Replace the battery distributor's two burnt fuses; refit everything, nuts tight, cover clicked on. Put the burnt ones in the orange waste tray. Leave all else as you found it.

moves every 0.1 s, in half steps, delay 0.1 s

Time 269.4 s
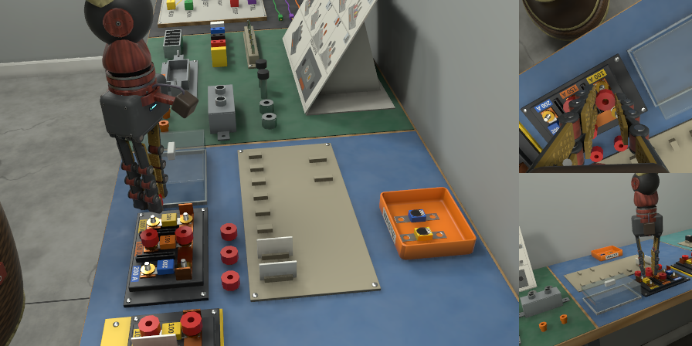C535 R454628422500600500534500594024e404467412

R490510497
R494502497500498500500
hold
hold
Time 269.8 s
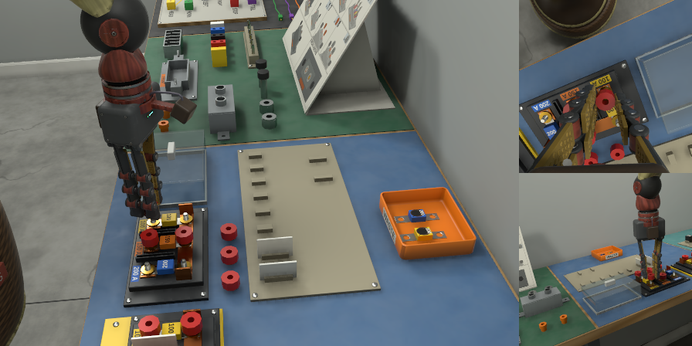C535 R453630421500600500527500596024e405468412

hold
R500498498
R502500498
hold
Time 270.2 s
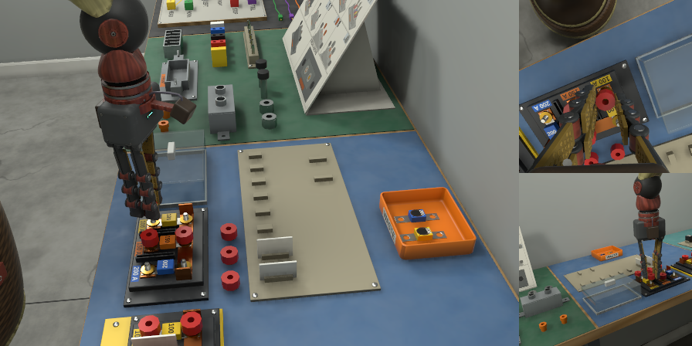C535 R453630421500600500527500596024e405468412

R498500498
R498502500
R498506500
R498506498
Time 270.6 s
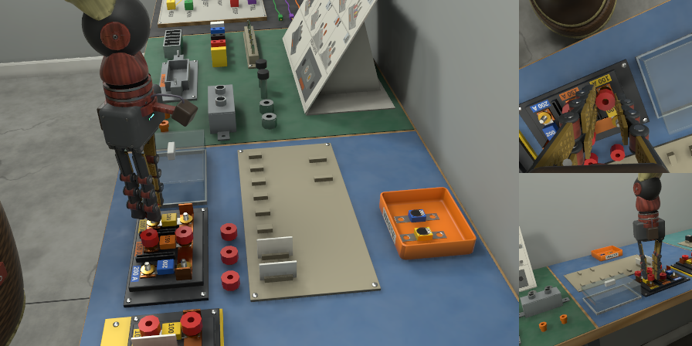C535 R453631421500600500527500596024e406469412

R498506498
hold
R498496498
hold
hold
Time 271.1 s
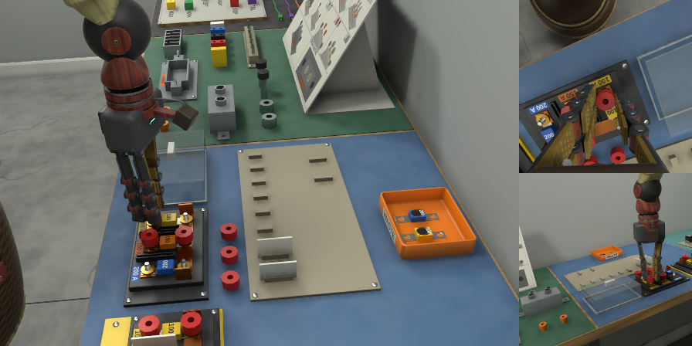C535 R453632421500600500527500596023e407470412

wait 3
R498496498500548498500
R496496497500598498500
R496496497500618500500
R496496499502618500500
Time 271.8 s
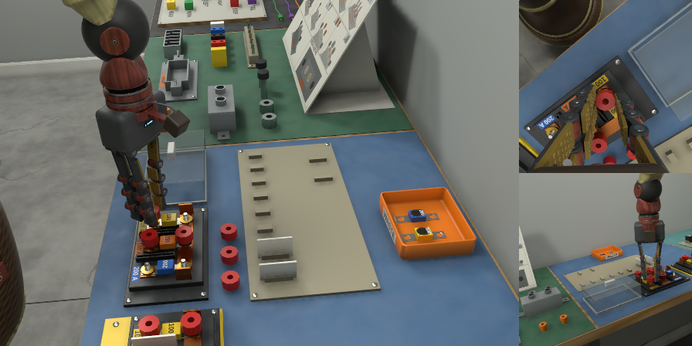C535 R453632421501600500559499581023e406469412

R496496499502618500500
R496496499500620500500
R496496499500620500500
R498496502502620500500
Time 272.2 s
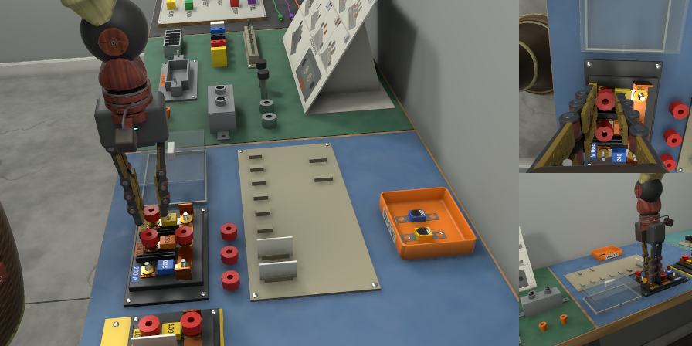C535 R453632421501600500600499504023e406469412

R498496502502620500500
R498496502502618500500
R498498502502618500500
R500498502502620500500
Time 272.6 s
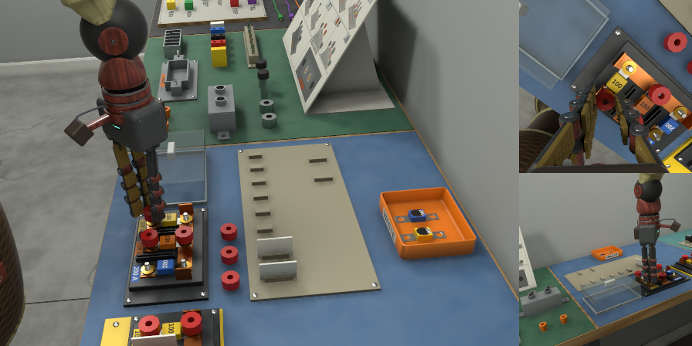C535 R453632421501600500566499425023e407469412

R500496502502620498500
R500498500502618498500
R500498500502618498500
R500496500502620500500
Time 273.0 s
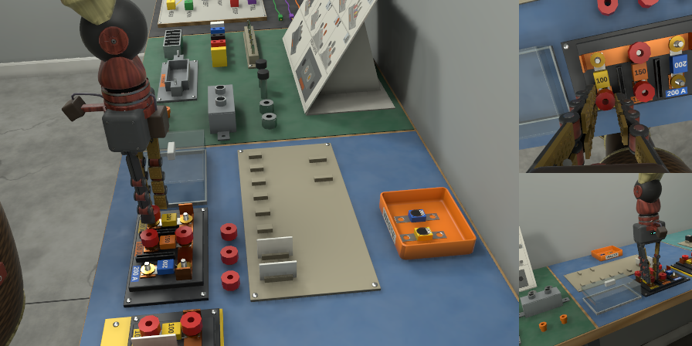C535 R453632421501600500482500402023e407469413

R500496500502620500500
R500496500502620498500
R500496498500620498500
R500498498500618498500
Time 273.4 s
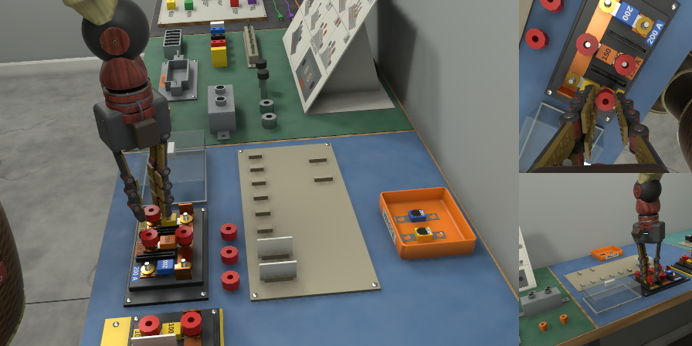C535 R453633422500600500412500453023e407469413

R498498498500618498500
R498498498502620498500
R498498498502620500500
R498498498500610500510
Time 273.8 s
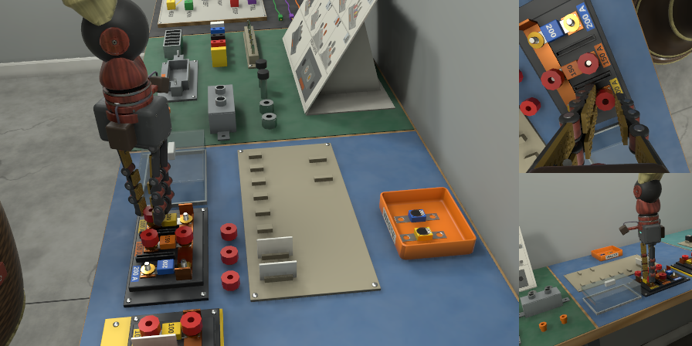C535 R453633422501600501408501539023e407469412

R496498497500570500507
hold
hold
R498496500500492500500
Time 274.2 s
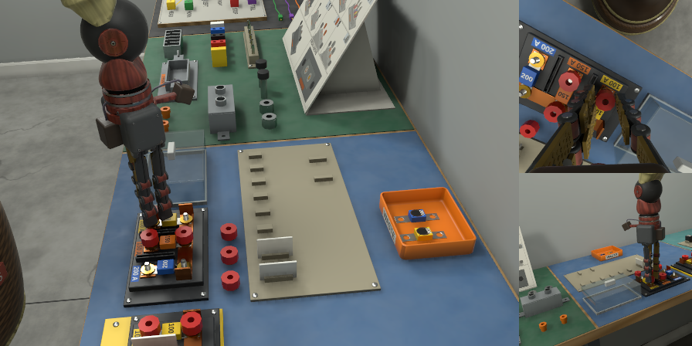C535 R453633421501600501441500581029e407469412

R498496500500450500500
R498496498498406500500
R496496497498384500500
R496496499500380500500
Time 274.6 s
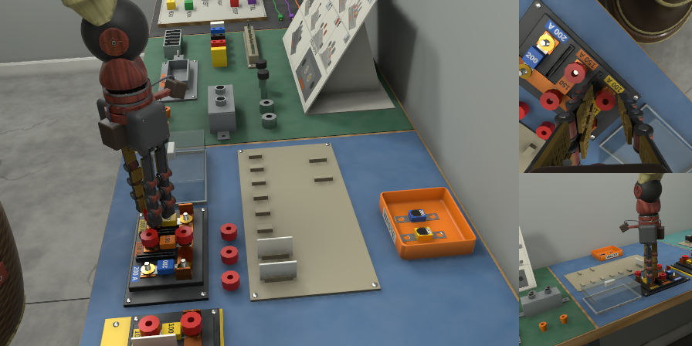C535 R453633422501600500416501555030e407469412

R498496500500382500500
R498496498500382500500
R498496498500380500500
R498496498500380500500
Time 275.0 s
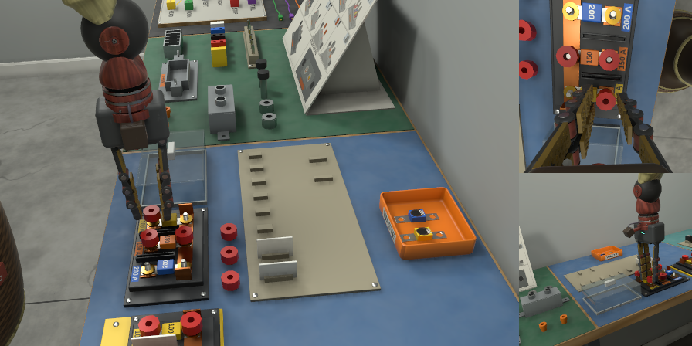C535 R453632422501600500405501469030e407469413

R498498498500382500500
R498498498500382500500
R498498498500382498500
R498496500500382498500
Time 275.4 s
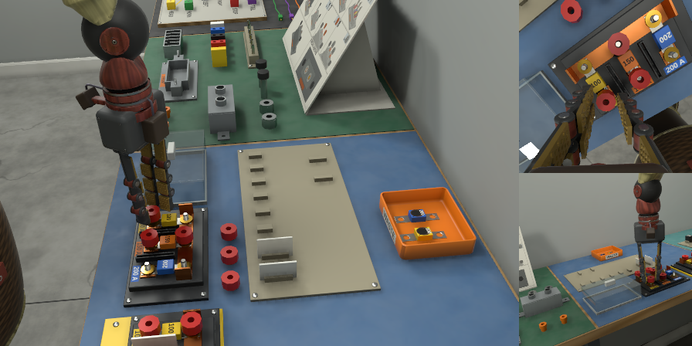C535 R453632422501600500465500406030e407469412

R496496499500380500500
R496496497498380500500
R498498498498382500500
R498498498500382500500
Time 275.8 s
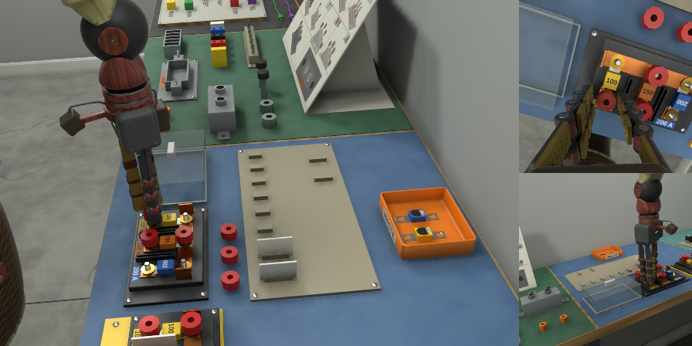C535 R453632422501600500552500414030e407469412

R498496498500380500500
R498496498500380498500
R498496500500382498500
R498498500500382500500
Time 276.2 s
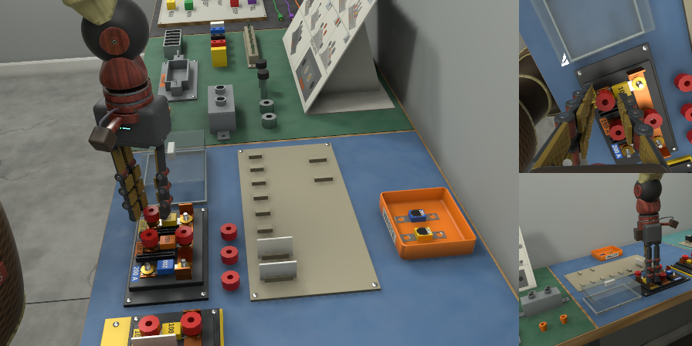C535 R453632421501600500599499487030e407469412

R498498500498380500500
R498498498498380498500
R498498498500382498500
R496498497500390500500
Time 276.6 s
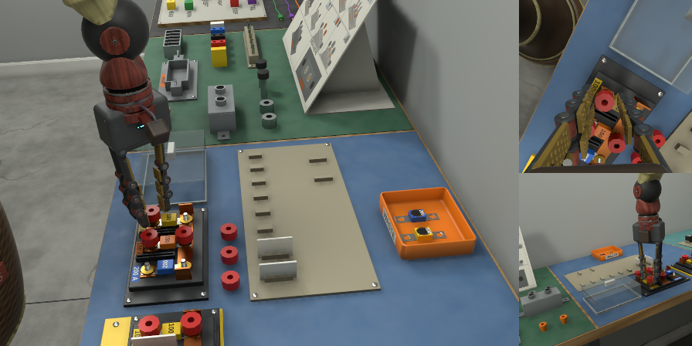C535 R453633422501600500572499570030e407469413

R496498497500430500500
R498496500
hold
hold
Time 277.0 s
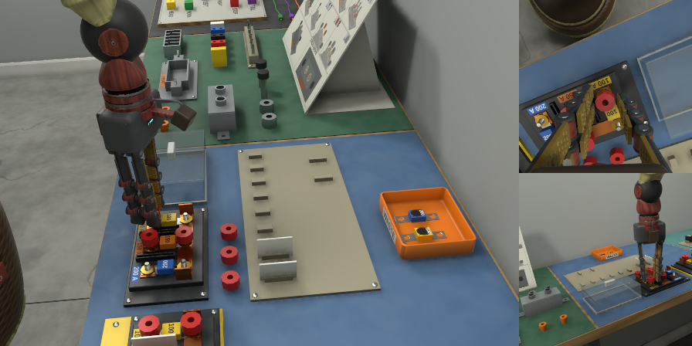C535 R453633422501600500527499596030e407469412

R498498498500500500488
hold
hold
hold
hold
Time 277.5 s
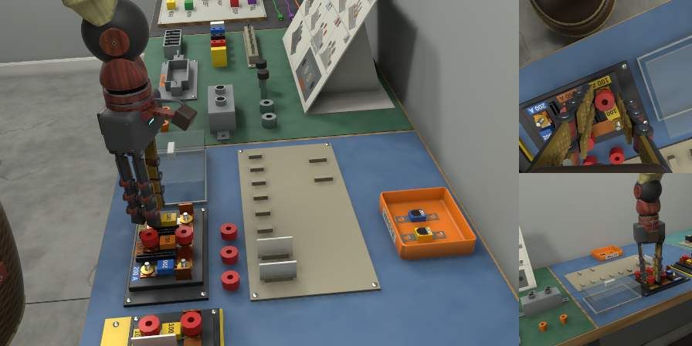C535 R453633422501600500527499596029e407469412

hold
R498496500
hold
R498496500500508500500
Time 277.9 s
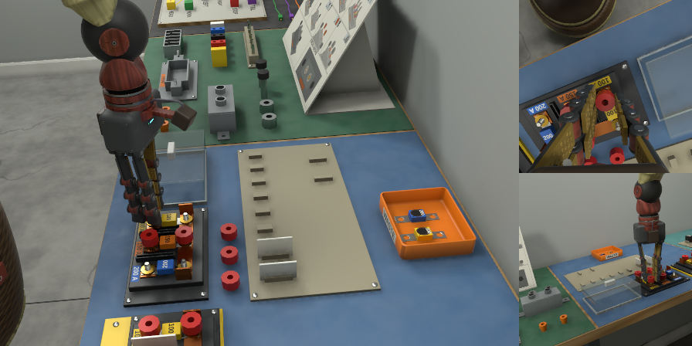C535 R453633422501600500527500596023e407469412

R498496500500550500500
R498496500500594500500
R498496498502616500500
R498496498502620500500
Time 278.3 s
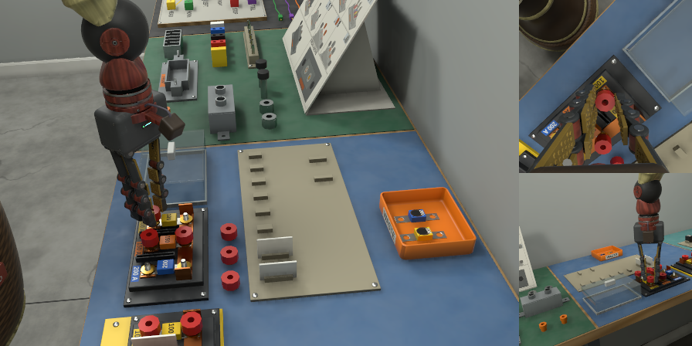C535 R453633421501600500567499574023e407469413

R498496500500620500500
R498496500500620500500
R498496500502620500500
R498496500502618500500
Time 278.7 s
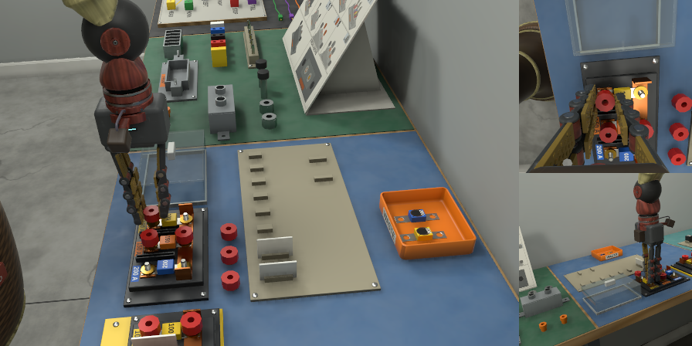C535 R453633421501600500600499492023e407469413

R498496500502618500500
R498496500502620500500
R498496500502620500500
R498496500502620500500
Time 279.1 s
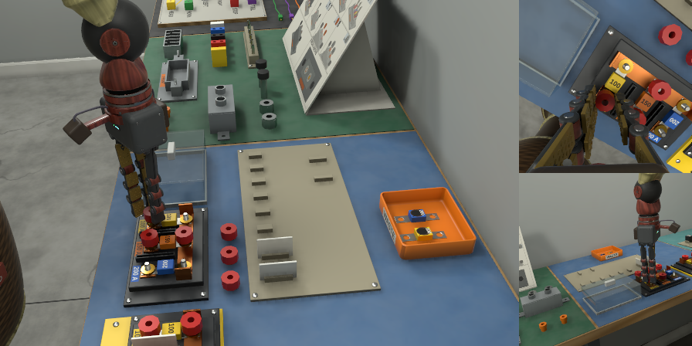C535 R453633421501600500556500417023e407469413

R498496500502618500500
R498496500502618500500
R498496500502620498500
R498496500500620498500
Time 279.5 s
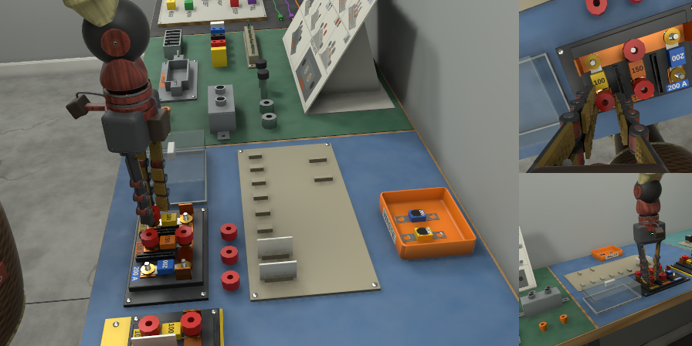C535 R453633421500600500471500404023e408469413

R498496500500620500500
R498496500502620500500
R498496500502618498500
R498496498500618498500
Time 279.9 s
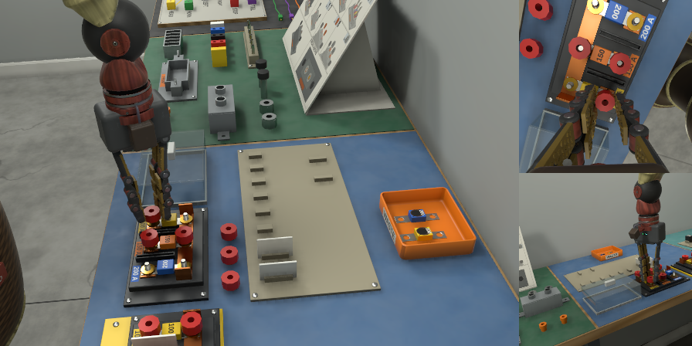C535 R453633421500600500407500463023e408469413

R498496498500620500500
R498496498500620500500
R498496498500618500500
R498496498500610500510
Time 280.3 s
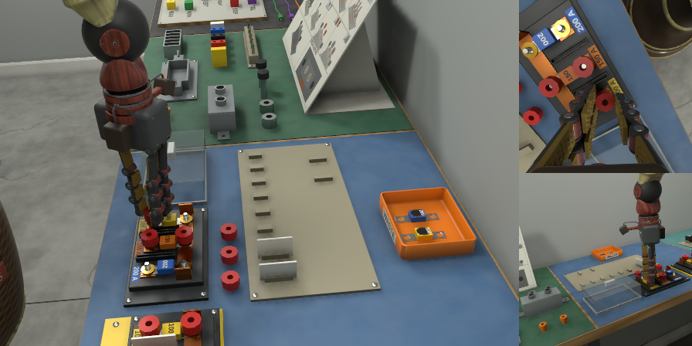C535 R453633422500600500413500550023e408469413

R498496498500570500507
hold
hold
hold
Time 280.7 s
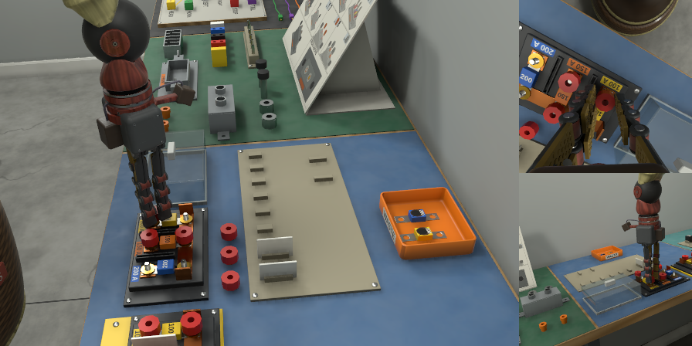C535 R453633421500600500441500581026e408469412

R496498499500500500500
R498498500500492500500
R498496498500450498500
R498496498500406498500
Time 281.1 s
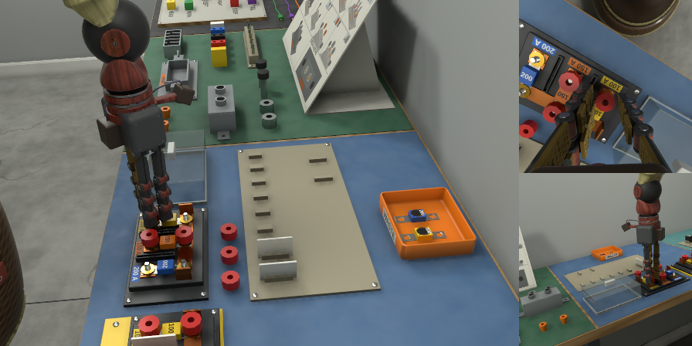C535 R453633421500600500435500576030e408469413

R496496497500386500500
R496496499500382500500
R498496500500380500500
R498496498500380500500
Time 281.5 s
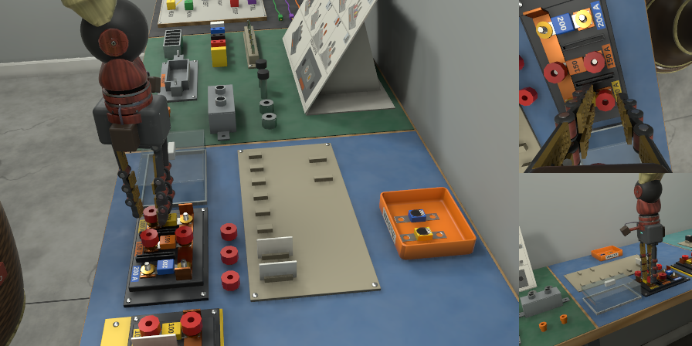C535 R453633421501600500400501502030e407469412

R498496498500382500500
R498498498500382500500
R498498498500380500500
R496498497500380500500
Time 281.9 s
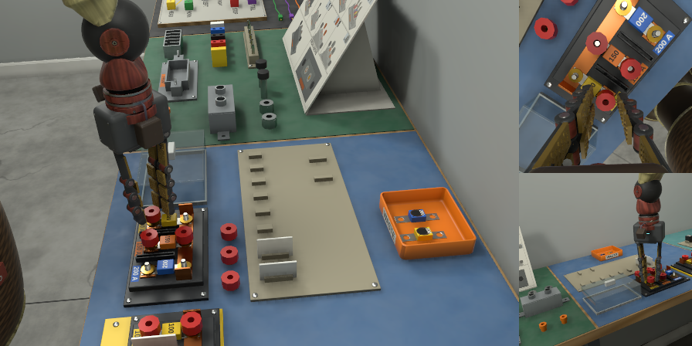C535 R453633421500600500436501423030e408469412

R496496499500382498500
R498496500500382498500
R498496498500380500500
R498498498500380500500
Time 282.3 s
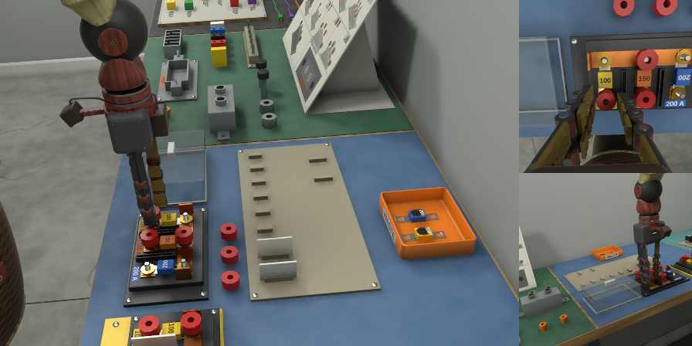C535 R453633422501600501520500402030e407469412

R498498498500382500500
R498498498498382500500
R496496499500380498500
R496496499500380498500
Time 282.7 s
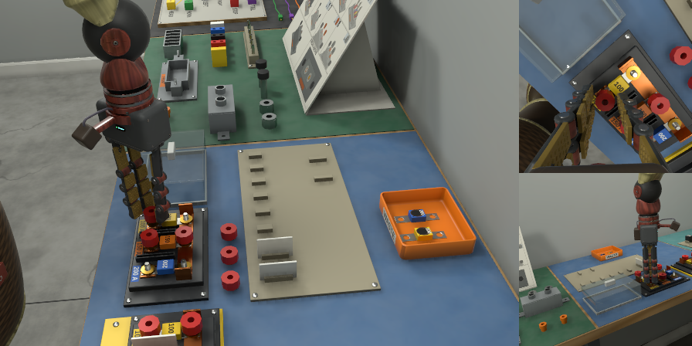C535 R453633421500600500589500455030e407469412

R498496498500382500500
R498498498500382500500
R498498498500382500500
R498498498500380498500
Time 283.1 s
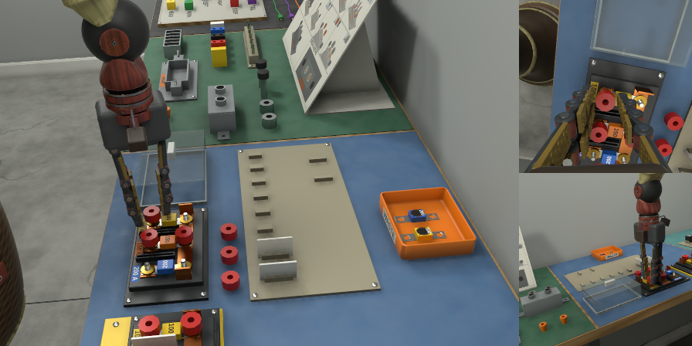C535 R453633421500600500591500541030e407469412

R498498500500380498500
R496498499500390500500
R498496500500432500500
R498496498500476500500
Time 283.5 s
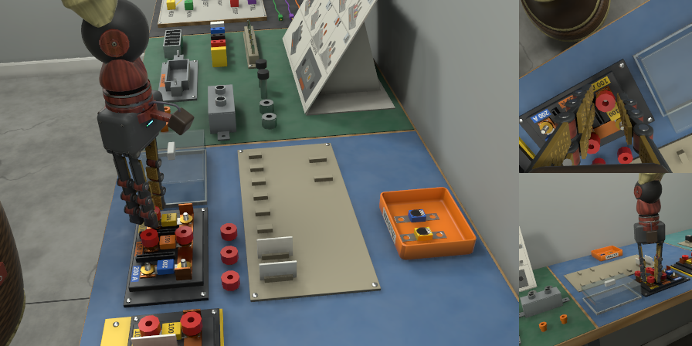C535 R453633421500600500531500595030e407469412

hold
hold
R498498500500500498488
hold
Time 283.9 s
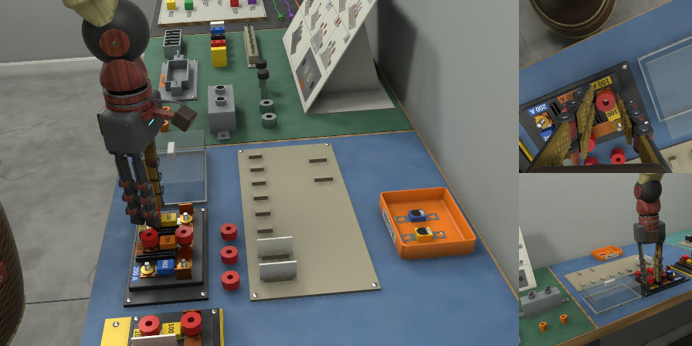C535 R453633421500600500527500596030e407469412

R496496497500500500500
R498496498
hold
hold
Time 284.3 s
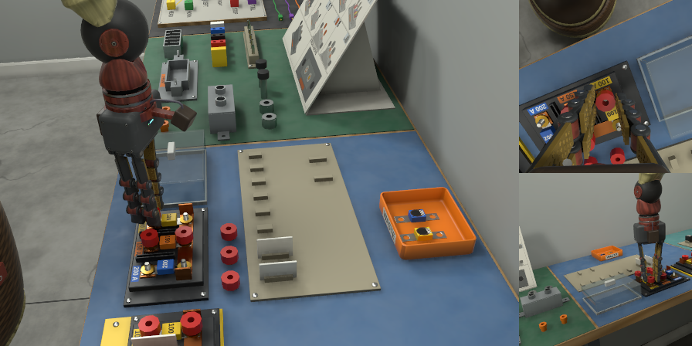C535 R453633422501600500527499596024e407469412

hold
hold
R496498497500508500500
R496498497500550500500
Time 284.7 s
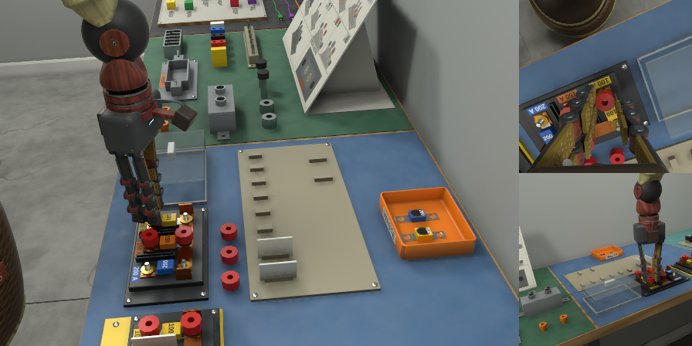C535 R453633422501600500528499596023e407469412

R496498497500594500500
R496498497500614500500
R496498497500618500500
R496498497500620500500
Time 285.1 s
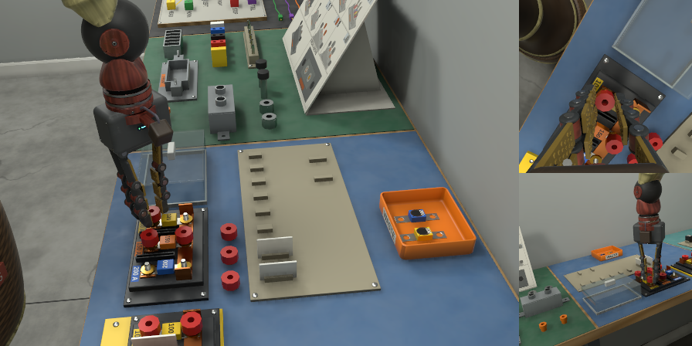C535 R453633421501600500582499557023e407469412

R496498497502620500500
R496498499502620500500
R496498499500620500500
R496498499500618500500
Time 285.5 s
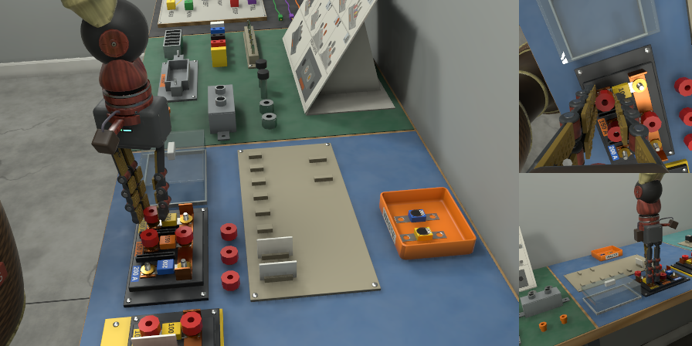C535 R453633421501600500596499470023e407469412

R498498500502618500500
R498498500502620500500
R498498500502620500500
R498498500502618500500
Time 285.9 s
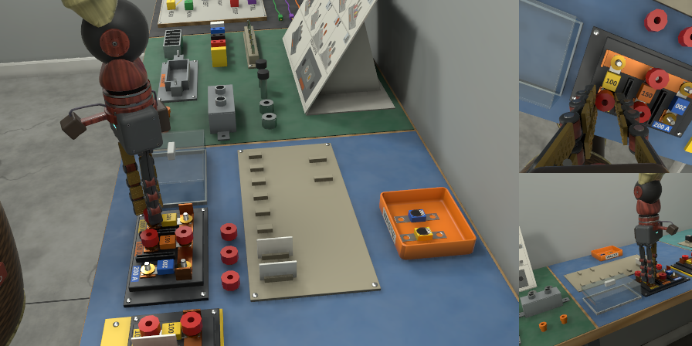C535 R453633421501600500537500407023e407469413

R498498500502618500500
R498498500502620500500
R498498500502620500500
R498498500502620500500
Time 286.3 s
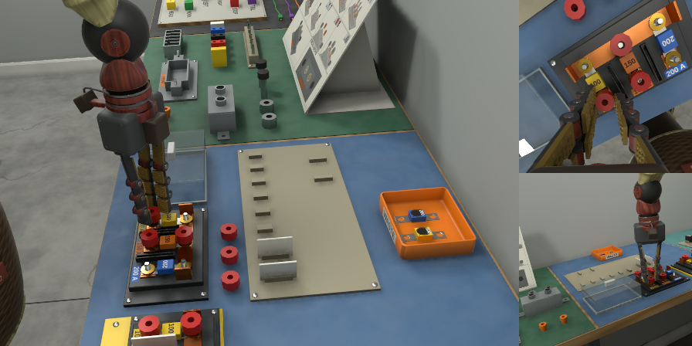C535 R453633421500600500450500413023e408469413

R500498500500620498500
R500498500500618498500
R500498500502618498500
R500498498502620498500
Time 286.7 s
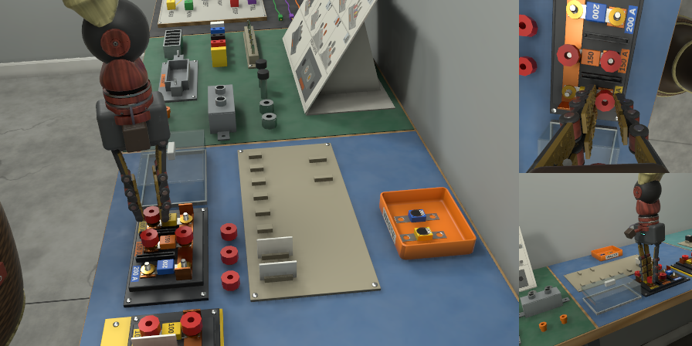C535 R453633421500600500401500484023e408469413

R500498498500620500500
R500498498500618500500
R500498498500610500510
R500498498500570500508
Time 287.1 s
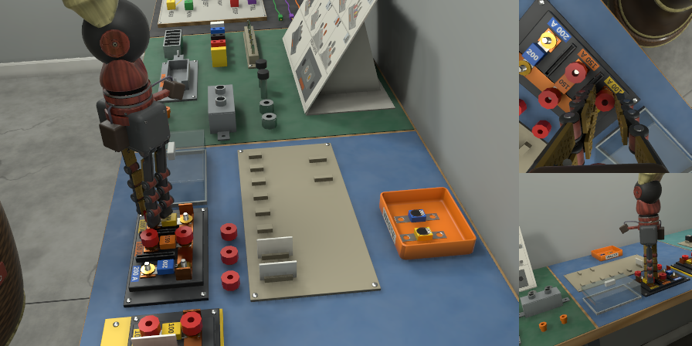C535 R453633422500600500426500567023e408469413

hold
R498498498500504498500
hold
hold
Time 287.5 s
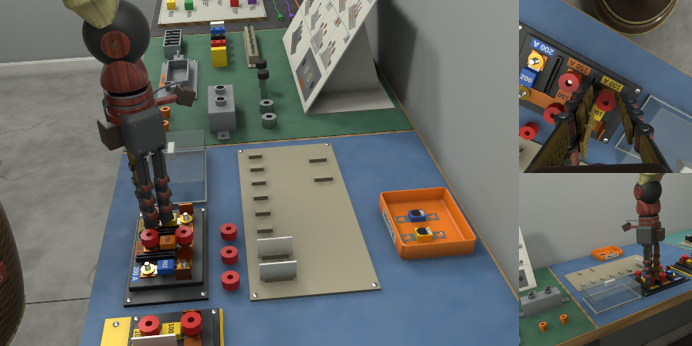C535 R453633421501600500442500581031e408470413

R498496500500490500500
R498496498500450500500
R498496498500406500500
R498496498500384500500
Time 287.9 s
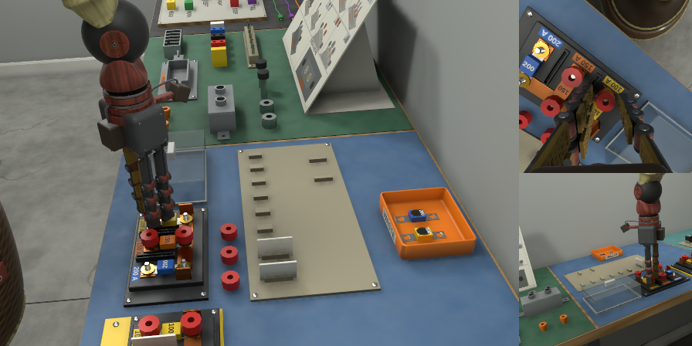C535 R453633421501600500423500564031e408469413

R498496500500380500500
R498496500500382500500
R498496498500382500500
R496496497500380500500
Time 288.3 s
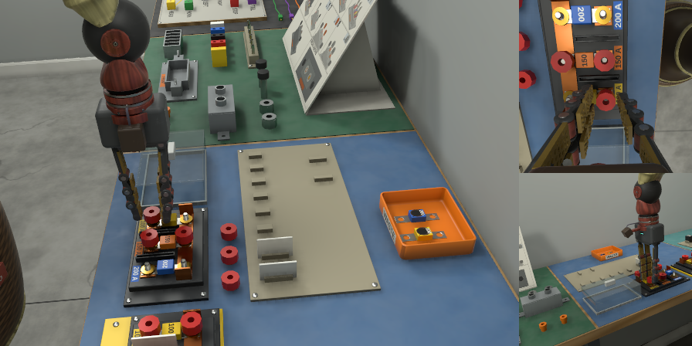C535 R453633422500600500402500480031e408469413

R496498497500380500500
R498498498500382500500
R498496498500382500500
R498496498500382498500
